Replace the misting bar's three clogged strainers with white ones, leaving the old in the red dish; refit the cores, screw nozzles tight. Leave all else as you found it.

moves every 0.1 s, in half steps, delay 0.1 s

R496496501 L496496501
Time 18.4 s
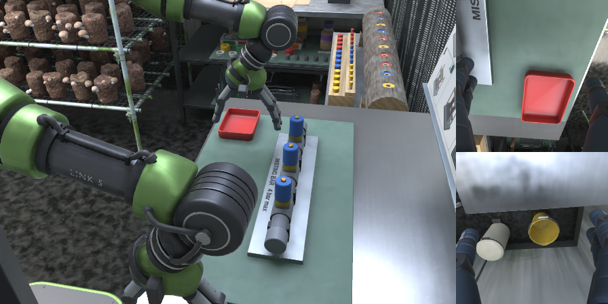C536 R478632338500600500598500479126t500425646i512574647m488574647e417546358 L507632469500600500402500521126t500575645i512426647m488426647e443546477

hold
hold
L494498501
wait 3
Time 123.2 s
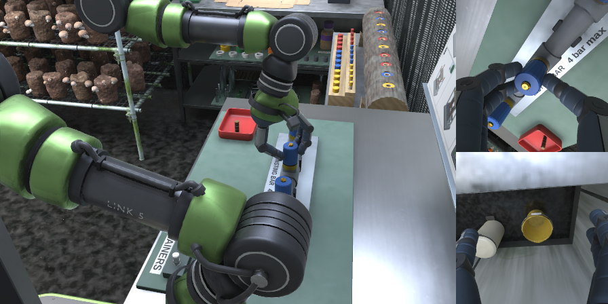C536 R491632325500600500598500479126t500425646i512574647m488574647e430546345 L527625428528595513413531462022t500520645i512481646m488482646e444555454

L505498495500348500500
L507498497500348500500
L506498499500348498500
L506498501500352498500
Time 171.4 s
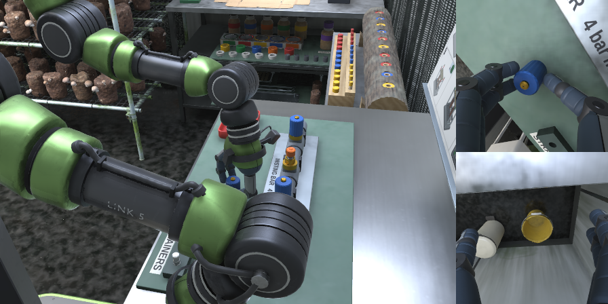C536 R491632325500600500598500479126t500425646i512574647m488574647e430546345 L498644425482594529550535421026t500521646i512477647m488477647e421570457

Lt500496499i500504499m500503499
Lt500491497i500506498m500505498
Lt500489496i500507497m500505497
Lm500506498
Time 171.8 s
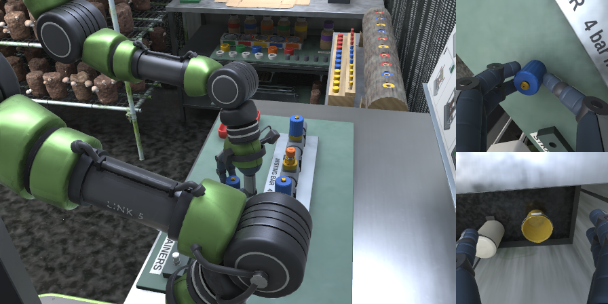C536 R491632325500600500598500479126t500425646i512574647m488574647e430546345 L498644425482594529550535421024t500520646i512479647m488479647e421571457

Lt500490497i500508498m500507498
hold
L498492502m500508498
L498482502
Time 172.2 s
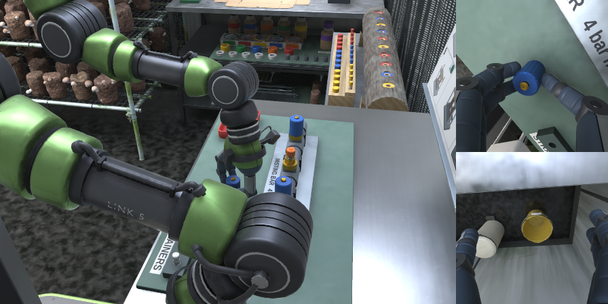C536 R491632325500600500598500479126t500425646i512574647m488574647e430546345 L498644425482594529550535421022t500519645i512479646m488479646e421571457

L498462500t500490497i500509498
L498436500t500489496
L502416500
L508402503
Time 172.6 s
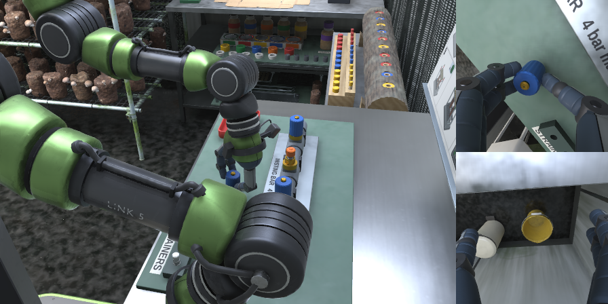C536 R491632325500600500598500479126t500425646i512574647m488574647e430546345 L499640425482594529550534421022t500519645i512479647m488480646e421571457

L524402504
L544406506498500500500
L568422508
L592442510496500499500
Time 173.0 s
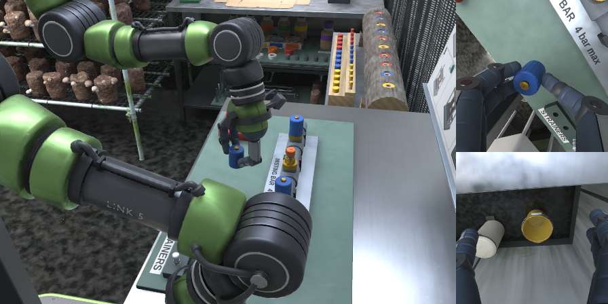C536 R491632325500600500598500479126t500425646i512574647m488574647e430546345 L502623425482594529550534420022t500519645i512479647m488480646e423570457

L603464512
L605480512496500497500
L589490512
L563496509
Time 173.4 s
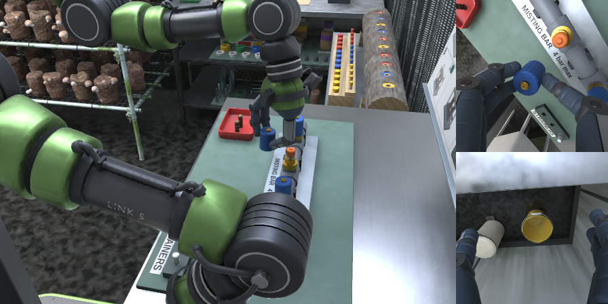C536 R491632325500600500598500479126t500425646i512574647m488574647e430546345 L519615426482595527550533420022t500519645i512479647m488480646e438560454

L535498506
L514498502
hold
L498498502498500498500
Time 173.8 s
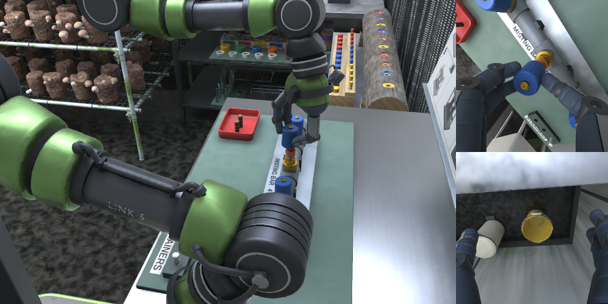C536 R491632325500600500598500479126t500425646i512574647m488574647e429546345 L527615427483595527550532420022t500519645i512479647m488480646e445554454

hold
hold
hold
L500504500500500498500
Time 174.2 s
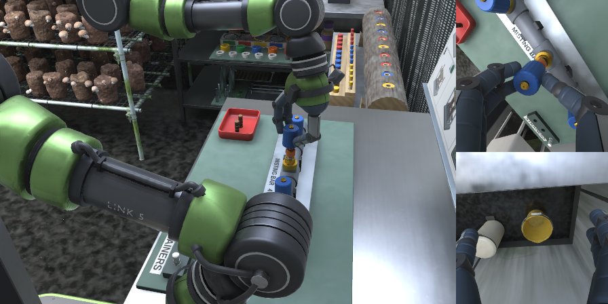C536 R491632325500600500598500479126t500425646i512574647m488574647e430546345 L528615427484595526551531419022t500519645i512479647m488480646e445554454

L500510498501500496500
L500524498
L498534500
L498538502
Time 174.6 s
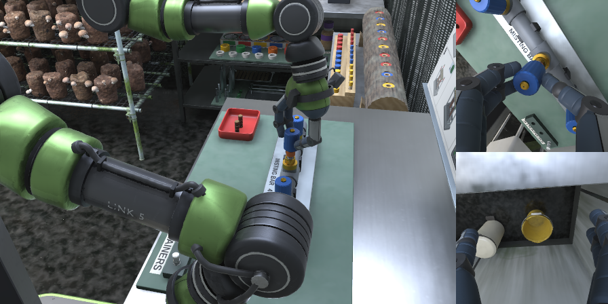C536 R491632325500600500598500479126t500425646i512574647m488574647e430546345 L528618427485595526551530420022t500519645i512479647m488480646e445555454

L498534502
L498528502
L496520501
hold
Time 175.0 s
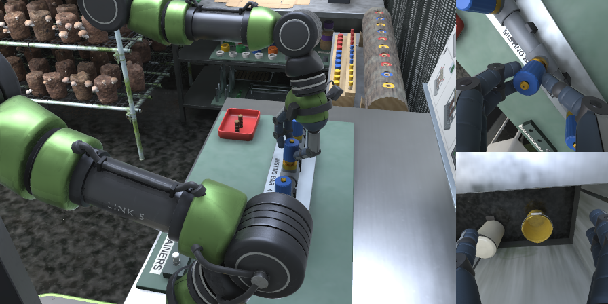C536 R491632325500600500598500479126t500425646i512574647m488574647e430546345 L528624427485595526551530420022t500519645i512479647m488480646e445554453

hold
L498500502
hold
hold
L496500499500528500500i500511496m500510497
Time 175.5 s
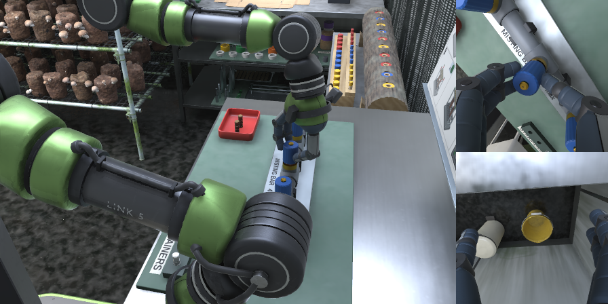C536 R491632325500600500598500479126t500425646i512574647m488574647e430546345 L528624427485595526551530420022t500518645i512479647m488479647e445554453

L494500499500558500500t500489496
L490500500500598500500
L488500500500626500500
L487500502498644500500
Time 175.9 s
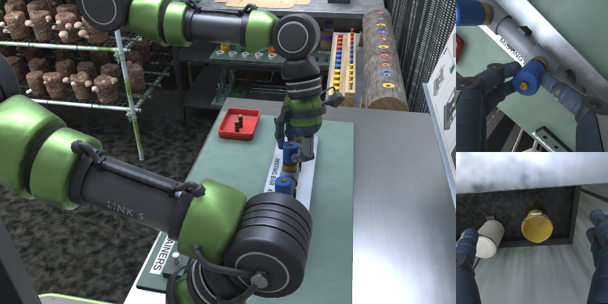C536 R491632325500600500598500479126t500425646i512574647m488574647e430546345 L528624427493595530528530409022t500518645i512479647m488479647e445554454

L487500504498652500500
L489500506500652502500
L490500508500654502500
L492500509502652502500
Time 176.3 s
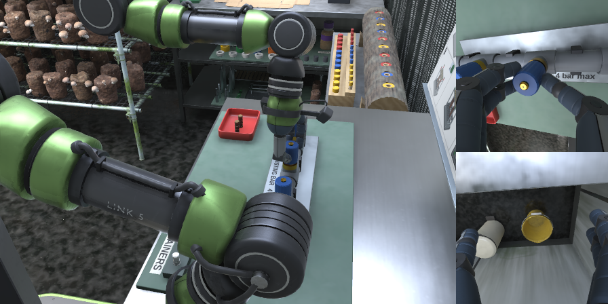C536 R491632325500600500598500479126t500425646i512574647m488574647e430546345 L527625427516595526458530414022t500518645i512479647m488479646e443556454

L494500511500652502500
L496500511502652500500
L498500512502652500500
L500500510502654500500
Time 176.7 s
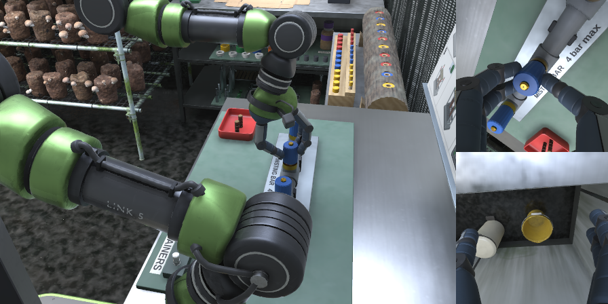C536 R491632325500600500598500479126t500425646i512574647m488574647e430546345 L526625428531595501405530490022t500519645i512480646m488480646e443556455

L502500511502654500500
L505500509502654500500
L505500507502652500500
L507500505502652500500
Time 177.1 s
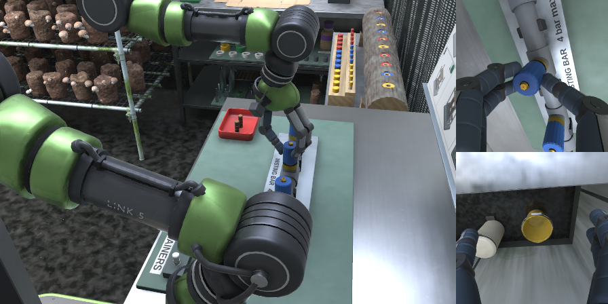C536 R491632325500600500598500479126t500425646i512574647m488574647e430546345 L527625429520595477433531568022t500518645i512480646m488480646e445555455

L508500503502654498500
L508500501500654498500
L506500499500654498500
L507500497500654498500
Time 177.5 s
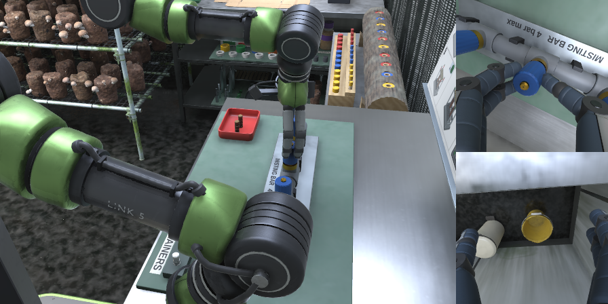C536 R491632325500600500598500479126t500425646i512574647m488574647e430546345 L527625429497595470500530595022t500518645i512480646m488480646e446553455

L505500495501650496500
L503500494501630496500
L501500494500604498500t500491497i500508497m500507498
L499498496498564500500t500497499i500503499m500502499
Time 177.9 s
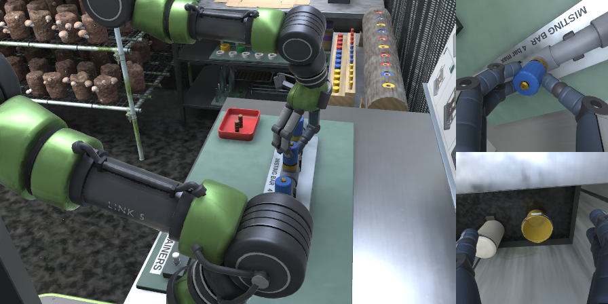C536 R491632325500600500598500479126t500425646i512574647m488574647e429546345 L528625429474595485579530553022t500518645i512480646m488480646e447553454

L496496499494526499500t500501500i500499500m500499500
L496498501494482499500t500502500i500498500m500498500
L493498503496446499500t500503500i500497500m500497500
L493498505498406500500t500504500i500496500m500495500
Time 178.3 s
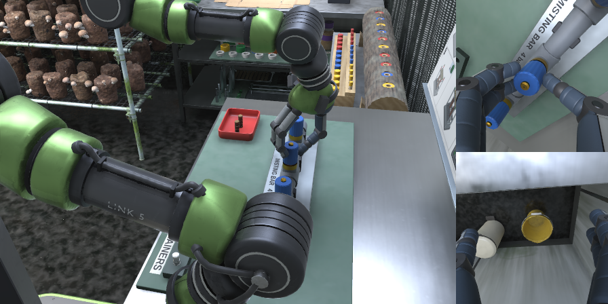C536 R491632325500600500598500479126t500425646i512574647m488574647e430546345 L528625429471595490590531532025t500521645i512478647m488478646e446553454

L491498507500374500500t500505500m500496500
L491498507500356500500t500505500
L491498505502350500500
L491498505502348500500
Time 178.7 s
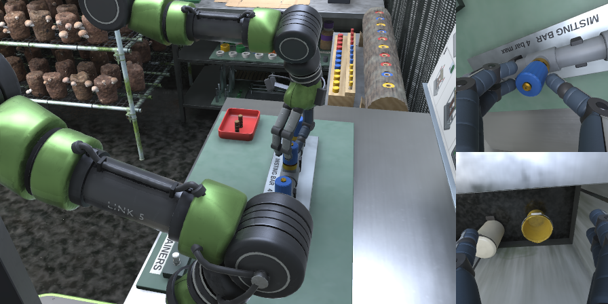C536 R491632325500600500598500479126t500425646i512574647m488574647e429546345 L528625429480595476561531573033t500525645i512475647m488474647e445554455

L491498503502348500500t500500501
L492498501500348500500
L492496499500348500500
L492496499500348500500
